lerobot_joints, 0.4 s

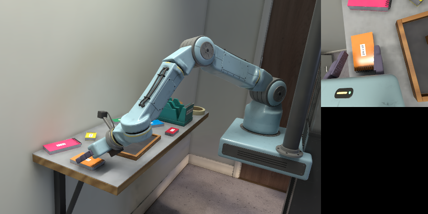R joints -53 65 16 75 -106 62 -73, 511 545 833, 77 0 -64, 0 -100 1, 68. Torso joints 516. Camera 1 1165 1229, 41 -87 -28, -89 -45 9
{"j1.pos": -52.6, "j2.pos": 64.6, "j3.pos": 15.6, "j4.pos": 75.2, "j5.pos": -106.4, "j6.pos": 62.2, "j7.pos": -73.0, "grip.pos": 94, "t1.pos": 516.1}

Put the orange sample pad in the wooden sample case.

{"j1.pos": -52.7, "j2.pos": 65.7, "j3.pos": 15.2, "j4.pos": 74.9, "j5.pos": -106.9, "j6.pos": 61.7, "j7.pos": -71.8, "grip.pos": 94, "t1.pos": 516.2}
